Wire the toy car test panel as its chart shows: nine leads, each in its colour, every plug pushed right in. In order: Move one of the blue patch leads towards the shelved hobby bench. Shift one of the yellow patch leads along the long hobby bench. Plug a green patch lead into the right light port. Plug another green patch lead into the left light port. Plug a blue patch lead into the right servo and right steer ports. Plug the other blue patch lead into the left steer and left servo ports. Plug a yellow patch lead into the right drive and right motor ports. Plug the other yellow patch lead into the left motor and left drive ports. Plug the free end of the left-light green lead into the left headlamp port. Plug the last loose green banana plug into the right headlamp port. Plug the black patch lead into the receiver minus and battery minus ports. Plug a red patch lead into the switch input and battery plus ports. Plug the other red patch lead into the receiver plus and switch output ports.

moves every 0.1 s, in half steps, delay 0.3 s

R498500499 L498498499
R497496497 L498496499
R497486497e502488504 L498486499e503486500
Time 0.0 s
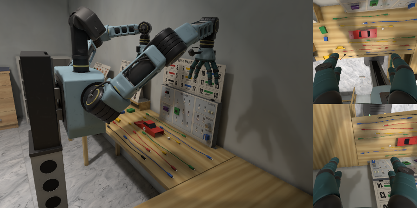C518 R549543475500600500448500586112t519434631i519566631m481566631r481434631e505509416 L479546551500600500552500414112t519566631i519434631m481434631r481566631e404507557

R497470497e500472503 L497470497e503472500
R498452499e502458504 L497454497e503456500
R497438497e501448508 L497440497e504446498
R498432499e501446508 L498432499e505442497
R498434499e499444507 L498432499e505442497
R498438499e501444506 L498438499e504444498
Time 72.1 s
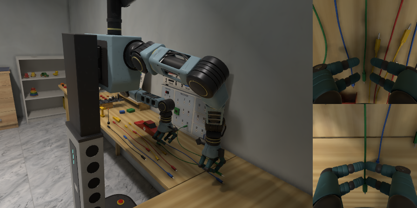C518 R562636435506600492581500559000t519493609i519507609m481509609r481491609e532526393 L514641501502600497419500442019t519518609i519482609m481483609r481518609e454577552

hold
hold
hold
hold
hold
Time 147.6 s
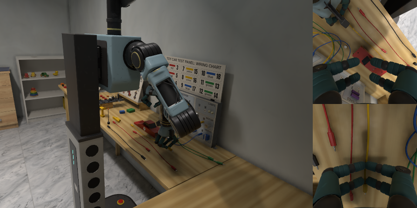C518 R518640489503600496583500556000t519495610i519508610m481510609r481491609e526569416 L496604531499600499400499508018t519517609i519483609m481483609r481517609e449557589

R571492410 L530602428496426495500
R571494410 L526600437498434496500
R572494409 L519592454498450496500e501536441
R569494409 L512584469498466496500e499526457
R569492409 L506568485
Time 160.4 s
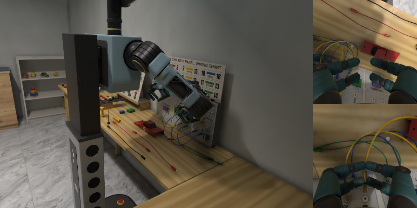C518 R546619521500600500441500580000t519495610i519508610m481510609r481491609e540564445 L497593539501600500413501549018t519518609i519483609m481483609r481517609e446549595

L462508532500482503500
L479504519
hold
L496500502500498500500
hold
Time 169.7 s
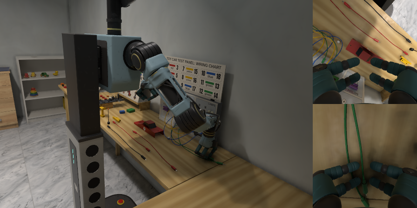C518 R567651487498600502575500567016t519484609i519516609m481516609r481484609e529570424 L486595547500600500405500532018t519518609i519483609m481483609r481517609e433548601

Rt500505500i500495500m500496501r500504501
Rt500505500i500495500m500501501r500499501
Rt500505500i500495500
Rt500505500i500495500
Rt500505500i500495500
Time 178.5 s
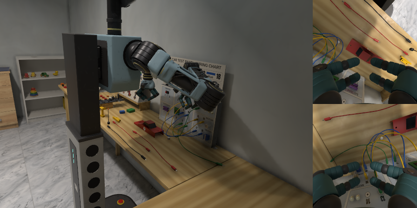C518 R541595508501600501476499597018t519483609i519517609m481518609r481482609e547552432 L486595547500600500405500532018t519518609i519483609m481483609r481517609e433548601

R572584426499550502500
R574586426499548502500
R576584427500548500500
R577584425500548500500
R576584427502548501500
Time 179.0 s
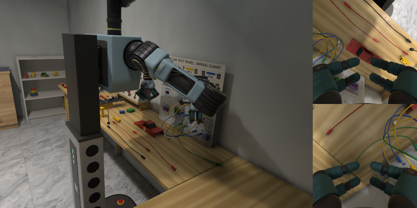C518 R553610492498600500516500599018t519483609i519517609m481518609r481483609e542550416 L486595547500600500405500532018t519518609i519483609m481483609r481517609e433548601

R574584430502546501500
R566582437502542501500
R551580451500532500500
R535578466500522500500
R517566480
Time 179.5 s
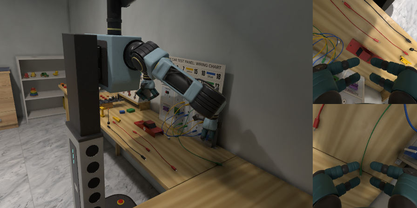C518 R568628478497600502547500588018t519483609i519517609m481518609r481483609e539550410 L486595547500600500405500532018t519518609i519483609m481483609r481517609e433548601

R506552492500506497500
R500530497
R497514500
hold
hold
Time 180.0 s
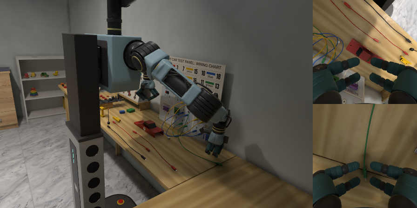C518 R573640473497600502555500583018t519483609i519517609m481518609r481483609e538554412 L486595547500600500405500532018t519518609i519483609m481483609r481517609e433548601

hold
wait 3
R497516498
R497532498
R497542498500498500500
R497542498
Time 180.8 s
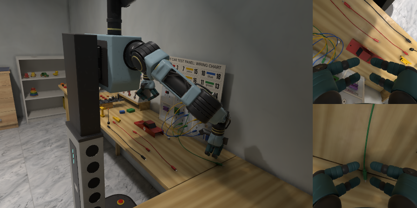C518 R573641473497600502556500583018t519483609i519517609m481518609r481483609e537555413 L486595547500600500405500532018t519518609i519483609m481483609r481517609e433548601

R496536499
R496532499
R497520500
hold
hold
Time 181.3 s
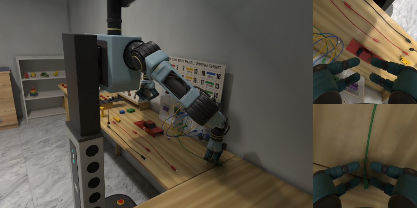C518 R573649473497600502555500584018t519483609i519517609m481518609r481483609e536558415 L486595547500600500405500532018t519518609i519483609m481483609r481517609e433548601

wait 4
R498502499t500505500i500495500m500495500r500505500
hold
R500504500t500505500i500495500
Rt500505500i500495500m500496501r500504501
Rt500505500i500495500m500496501r500504501
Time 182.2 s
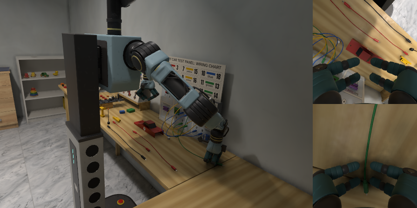C518 R573651473498600502555500584014t519485609i519516609m481516609r481485609e536559416 L486595547500600500405500532018t519518609i519483609m481483609r481517609e433548601

R498502499t500505500i500495500m500496501r500504501
Rt500505500i500495500m500496501r500504501
Rt500505500i500495500m500501501r500499501
Rt500505500i500495500
Rt500506499i500494499
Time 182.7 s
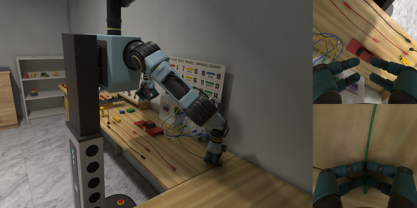C518 R573651473498600502555500584000t519492609i519509609m481510608r481490608e536559416 L486595547500600500405500532018t519518609i519483609m481483609r481517609e433548601

Rt500502498i500497498m500497499r500503499
Rt500503497i500495496m500495498r500505498
hold
hold
R498482499m500496498
R494462498
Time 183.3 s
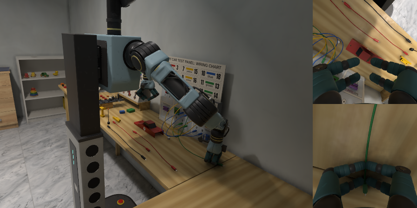C518 R573651473497600502555500584000t519495610i519508610m481509609r481491609e536559416 L486595547500600500405500532018t519518609i519483609m481483609r481517609e433548601

R480438497500494500500
R458426494500486500500t500502498i500496497m500497498r500503498
R430418491498476499500
R409416488498468499500
R396414486498462499500t500503498
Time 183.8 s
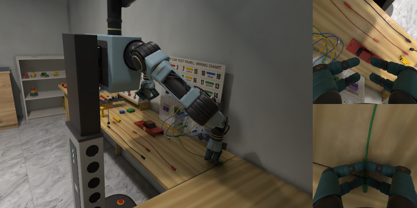C518 R572647473497600502554500584000t519495610i519508610m481509609r481491609e536557414 L486595547500600500405500532018t519518609i519483609m481483609r481517609e433548601

R392414485498460499500
R392412492498456499500
R394410502498452499500
R404408519498444499500
R417406536499438502500
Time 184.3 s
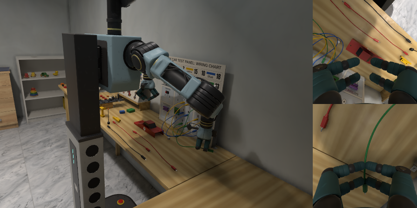C518 R554628470500600501533499594000t519494610i519508610m481509609r481491609e535542401 L486595547500600500405500532018t519518609i519483609m481483609r481517609e433548601

R433408555498432503500
R446410570497428508500
R461416583498428503500
R477422592501430498500
R503438601502436497500
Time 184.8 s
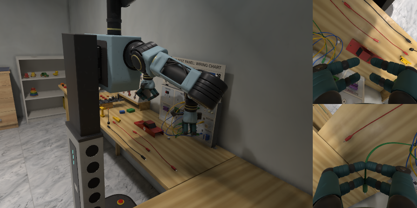C518 R537610476500600500493500600000t519494610i519508609m481509609r481491609e537541402 L486595547500600500405500532018t519518609i519483609m481483609r481517609e433548601

R530454604502446497500
R551474599500460500500
R563488590500472500500
R562500575502482501500
R555510560503488500500
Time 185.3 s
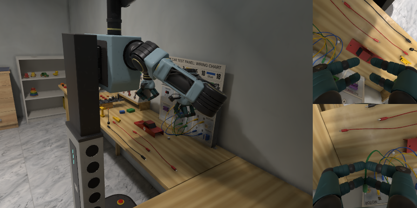C518 R535598492500600500454500589000t519494610i519508609m481509609r481491609e542551417 L486595547500600500405500532018t519518609i519483609m481483609r481517609e433548601

R550518547
R544522537
R540522530
R532520524501500498500
R521514513
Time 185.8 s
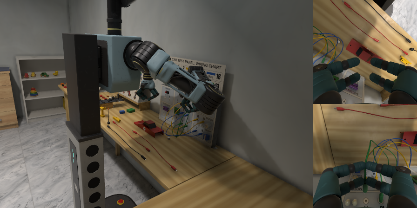C518 R548598509499600500441500581000t519494610i519508609m481509609r481491609e546554434 L486595547500600500405500532018t519518609i519483609m481483609r481517609e433548601

hold
R502502501
R498500499501500498500
hold
R498498499
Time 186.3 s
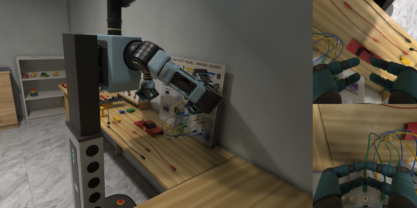C518 R553601512499600500441500581000t519494610i519508609m481509609r481491609e546555437 L486595547500600500405500532018t519518609i519483609m481483609r481517609e433548601

hold
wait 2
R505500504501500498500
R510500510504500495500
R515500513
R516498512
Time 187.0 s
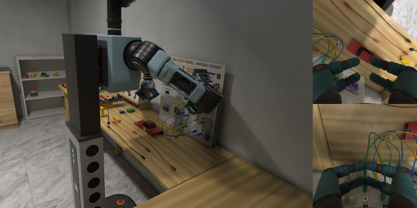C518 R553601513500600500441500581000t519494610i519508609m481509609r481491609e546555437 L486595547500600500405500532018t519518609i519483609m481483609r481517609e433548601

R515498511
R511498508501500498500
hold
R503498502
Ri500496498m500497499
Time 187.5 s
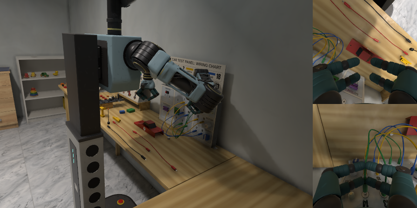C518 R556601515502600502441500581000t519494610i519508609m481509609r481491609e546555438 L486595547500600500405500532018t519518609i519483609m481483609r481517609e433548601

hold
hold
Rm500497498
Ri500495497r500504498
R502498501t500508494i500488491m500489492r500511492
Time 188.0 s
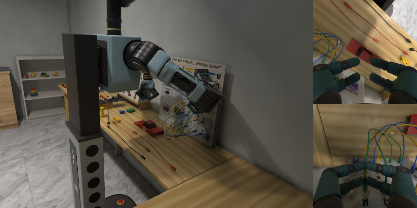C518 R557601515502600502441500581000t519494610i519508610m481509609r481491609e547555439 L486595547500600500405500532018t519518609i519483609m481483609r481517609e433548601

R505498504t500513488i500481482m500482483r500518483
R510498507t500516483i500477474m500477475r500522475
R515498511m500479477r500521477
R516498512t500515485i500478475
R518498513
R516498512
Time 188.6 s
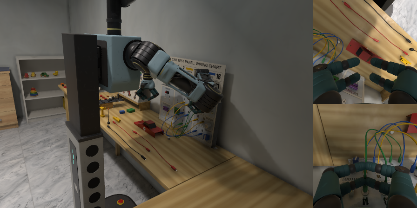C518 R558601516502600502441500581000t519496608i519506608m481507608r481493608e547555439 L486595547500600500405500532018t519518609i519483609m481483609r481517609e433548601

R513500509
hold
R511500508
hold
hold
